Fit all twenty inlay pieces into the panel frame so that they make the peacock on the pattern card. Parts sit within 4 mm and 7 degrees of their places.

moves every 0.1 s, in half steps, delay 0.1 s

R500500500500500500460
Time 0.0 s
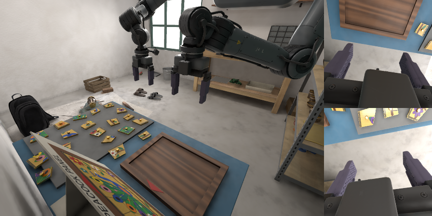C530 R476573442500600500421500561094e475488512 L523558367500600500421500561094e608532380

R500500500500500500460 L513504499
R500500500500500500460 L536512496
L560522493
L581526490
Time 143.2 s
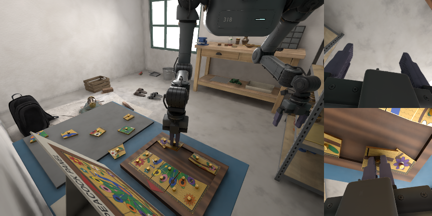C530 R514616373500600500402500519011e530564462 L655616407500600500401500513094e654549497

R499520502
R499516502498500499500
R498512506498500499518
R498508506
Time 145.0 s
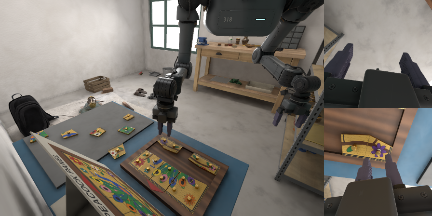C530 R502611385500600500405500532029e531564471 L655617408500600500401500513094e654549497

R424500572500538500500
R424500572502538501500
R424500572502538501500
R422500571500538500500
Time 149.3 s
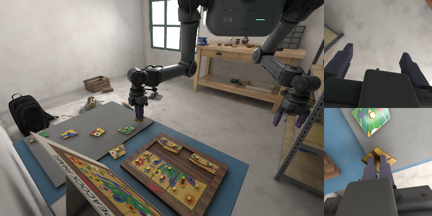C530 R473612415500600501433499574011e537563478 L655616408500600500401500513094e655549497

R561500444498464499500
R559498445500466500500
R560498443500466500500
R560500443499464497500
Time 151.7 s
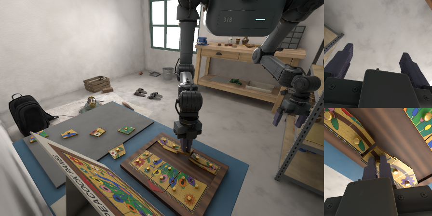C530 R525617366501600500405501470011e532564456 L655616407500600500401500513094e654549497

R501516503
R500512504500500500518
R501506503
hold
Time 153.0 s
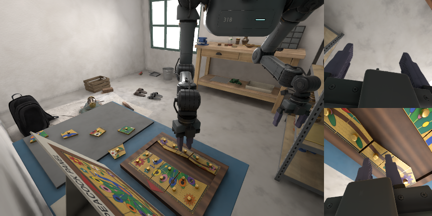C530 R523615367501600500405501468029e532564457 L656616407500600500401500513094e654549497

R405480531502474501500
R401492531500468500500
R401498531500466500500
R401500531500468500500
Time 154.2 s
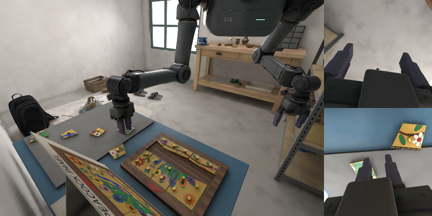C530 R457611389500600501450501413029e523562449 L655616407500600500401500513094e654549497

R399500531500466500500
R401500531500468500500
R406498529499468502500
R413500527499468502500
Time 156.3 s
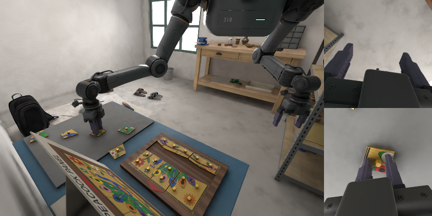C530 R421621400500600500494500400029e493553449 L655616407500600500401500513094e654549497

hold
hold
hold
hold
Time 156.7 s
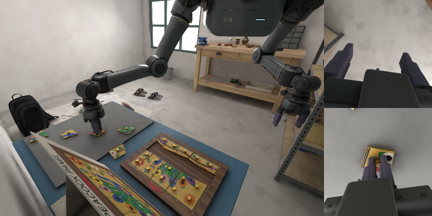C530 R422622400500600500494500400011e493553449 L655616408500600500401500513094e654549497

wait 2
R505476498
R516454491500502500500
R543454476500510500500
R574466461503520499500
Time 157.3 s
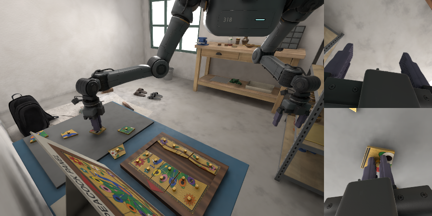C530 R423616400500600499493499400011e496554447 L655617408500600500401500513094e655549497

R591482455503528499500
R594494454500534500500
R591500455500538500500
R592500453500538500500
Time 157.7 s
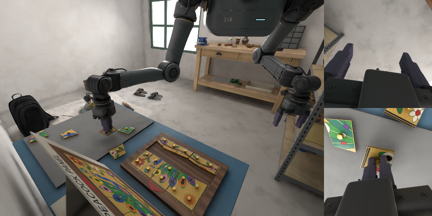C530 R441611390499600500473500404011e510559444 L656616407500600500401500513094e655549497

R593500451500538500500
R593502451499538497500
R593500451499536497500
R592500453500536500500
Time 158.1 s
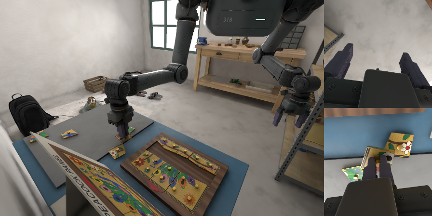C530 R462612379500600500446500416011e520562446 L656616408500600500401500513094e655549497

R594500454500538500500
R592500453500538500500
R593500451500538500500
R593500451500536500500
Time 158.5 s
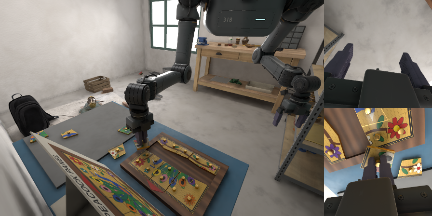C530 R483612368500600500424500435011e525562447 L656616408500600500401500513094e655549497

R593500451498536499500
R592500453498538499500
R592500453501538498500
R593498451501538498500
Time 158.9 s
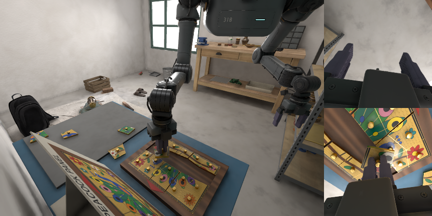C530 R504612357499600500408499460011e527562445 L655616408500600500401500513094e655549497

R593498451500538500500
R592500453500536500500
R589504456498536499500
R582506458498536499500
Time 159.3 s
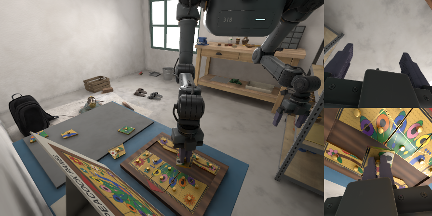C530 R524612346500600501401500488011e529560437 L655616408500600500401500513094e655549497

R561512469500532500500
R540516479500524500500
R518512492500512500500
hold
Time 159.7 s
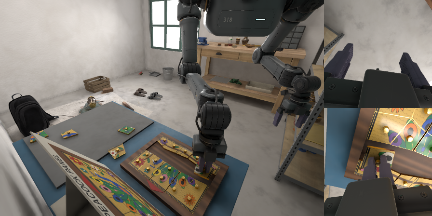C530 R538615339500600500401500512011e534557429 L656616407500600500401500513094e655549497

hold
hold
R501508498
R499516497498500499500
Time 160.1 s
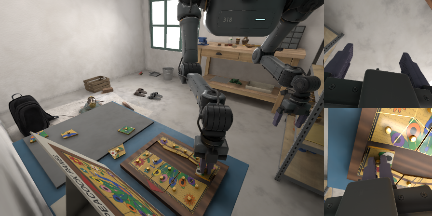C530 R539615339500600500401500513011e534557429 L655616408500600500401500513094e654549497

R498520499
R500520500
R503516499
R503512499500500500518
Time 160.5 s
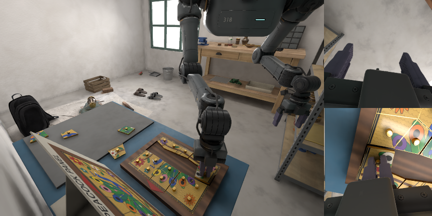C530 R539619339500600500401500513011e535557429 L655616408500600500401500513094e654549497

R501506498
R500502500
hold
R500500500
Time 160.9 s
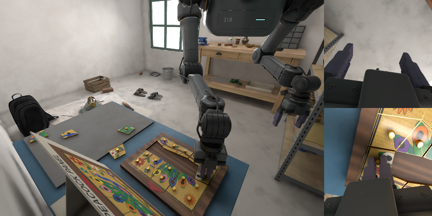C530 R539621339500600500401500513011e535556428 L655616408500600500401500513094e654549497

hold
hold
hold
R497476503
R488456508
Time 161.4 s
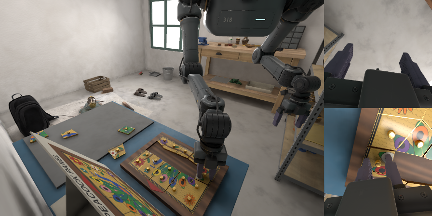C530 R539621339500600500401500513029e535556428 L655616408500600500401500513094e654549497

R462456528500494500500
R437466549500486500500
R422480561502480501500
R421492564502476501500
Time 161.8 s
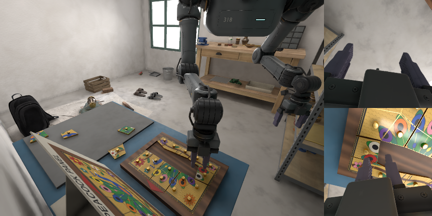C530 R531612344500600499400500508029e531559435 L656616407500600500401500513094e654549497

R419500564500476500500
R419502564500476500500
R419500564502474501500e488508549
R419500562502474501500
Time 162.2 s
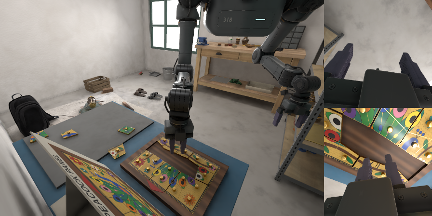C530 R513611359500600499401500490029e528563449 L655616408500600500401500513094e654549497

R420500560500476500500
R421500562500476500500
R421500564502474501500
R419502562502474501500
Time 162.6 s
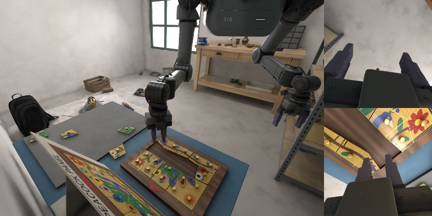C530 R496611373500600499404500470029e529564457 L655616408500600500401500513094e654549497

R418500561499476502500
R419500562499476502500
R421500562502474501500
R420500560502474501500
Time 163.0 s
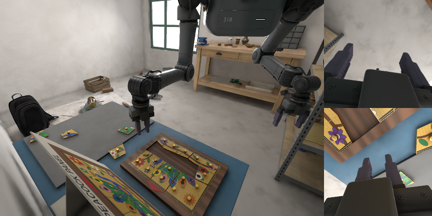C530 R478611387500600499412500452029e531564460 L655616408500600500401500513094e654549497

R423500559500476500500
R430502555500476500500
R446506542500480500500
R464508527501484503500
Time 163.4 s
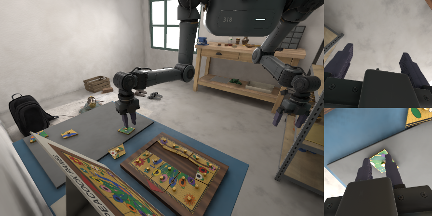C530 R461611401500600500423500436029e530564458 L655616408500600500401500513094e654549497

R482504513
R494500504500498500500
hold
R501500498
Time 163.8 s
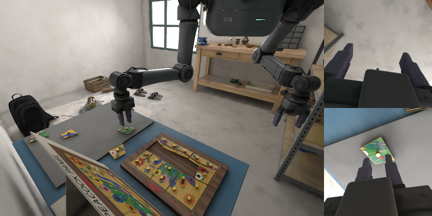C530 R456612405500600500428500431029e528564457 L655616408500600500401500513094e654549497

hold
hold
R500512500
R500526500
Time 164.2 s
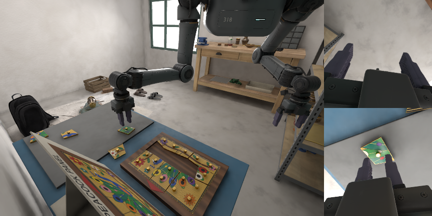C530 R456612404500600500428500431029e528564457 L655616408500600500401500513094e654549497

R500534500
R500536500
R500530500
R500520500
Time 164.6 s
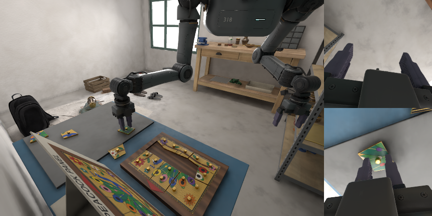C530 R456620404500600500428500431029e528564459 L655616408500600500401500513094e654549497

R500510500
hold
hold
R502498501500500500471
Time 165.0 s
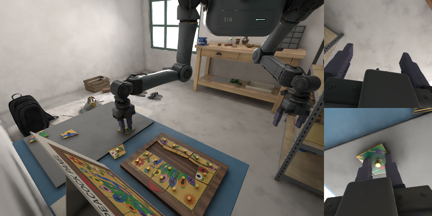C530 R456622404500600500428500431029e527564459 L655616408500600500401500513094e654549497

hold
R500500500
hold
hold
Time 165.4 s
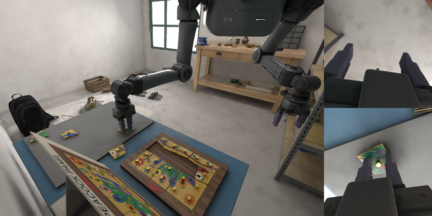C530 R456622404500600500428500431022e527564459 L655616408500600500401500513094e654549497

hold
hold
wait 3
R500484500
R503468497500502500500
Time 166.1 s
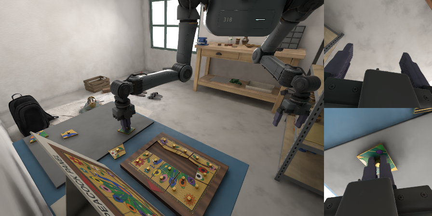C530 R456622404500600500428500431011e527564459 L655616408500600500401500513094e654549497

R519462484500510500500
R536464471500520500500
R551472461500528500500
R557482455500534500500
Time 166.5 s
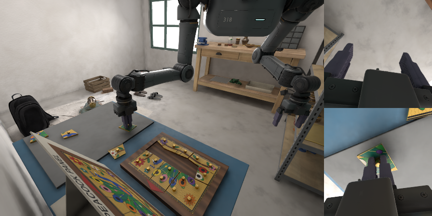C530 R460614401500600500423500437011e529564459 L655616407500600500401500513094e654549497

R558492453500536500500
R558498453500538500500
R559498451500538500500
R559498451500536500500
